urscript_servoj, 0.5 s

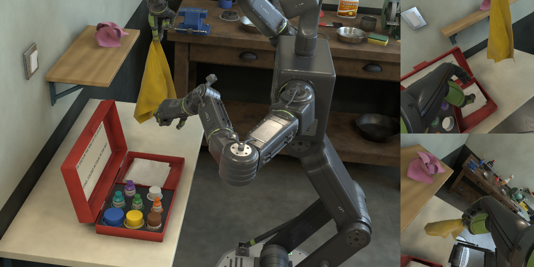R joints 138 -8 -134 53 -53 115 -52, 500 -82 1245, 1 0 -100, -7 -100 0, 0, tips 18 45 122, 23 58 125, 6 51 124, -10 43 56, -22 42 51. L joints 82 65 -79 137 56 -58 72, 417 124 1046, 8 -35 -93, -96 22 -17, 35, tips 15 -22 124, 24 -72 125, 6 -72 125, -10 -40 66, -22 -39 60. Torso joints 437. Base. Camera 210 1626 1965, 6 -84 -53, -99 -10 5
servoj([2.4083, -0.1332, -2.3336, 0.9283, -0.9333, 2.0124, -0.9039]) # right
rq_move(255) # right
set_thumb([0.018, 0.045, 0.122]) # right
set_index([0.023, 0.058, 0.125]) # right
set_middle([0.006, 0.051, 0.124]) # right
set_ring([-0.010, 0.043, 0.056]) # right
set_little([-0.022, 0.042, 0.051]) # right
servoj([1.4351, 1.1283, -1.3722, 2.3912, 0.9738, -1.0179, 1.2637]) # left
rq_move(162) # left
set_thumb([0.015, -0.022, 0.124]) # left
set_index([0.024, -0.072, 0.125]) # left
set_middle([0.006, -0.072, 0.125]) # left
set_ring([-0.010, -0.040, 0.066]) # left
set_little([-0.022, -0.039, 0.060]) # left
set_torso([0.437])
set_base([0.000, 0.000, 0.0000])

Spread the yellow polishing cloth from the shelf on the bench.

servoj([2.4077, -0.1338, -2.3336, 0.9275, -0.9330, 2.0124, -0.9038]) # right
set_thumb([0.018, 0.058, 0.116]) # right
set_index([0.022, 0.048, 0.122]) # right
set_middle([0.006, 0.046, 0.120]) # right
set_little([-0.021, 0.041, 0.051]) # right
servoj([1.3350, 0.9742, -1.3352, 2.4585, 0.7159, -1.1992, 1.7564]) # left
rq_move(161) # left
set_index([0.024, -0.073, 0.125]) # left
set_ring([-0.010, -0.040, 0.065]) # left
set_little([-0.021, -0.039, 0.060]) # left
set_base([0.000, 0.000, 0.0002])
